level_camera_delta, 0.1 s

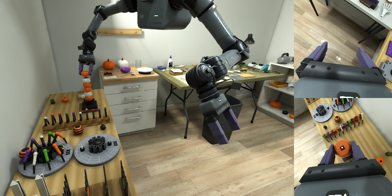R -393 303 1033, -1 75 -66, -100 0 1, 51. L 272 318 436, 45 77 -46, -71 0 -70, 94. Base. Camera 1297, 1 42 91, 100 -2 0

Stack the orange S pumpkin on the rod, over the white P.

R500510500500500500522 L500500500 B500500500
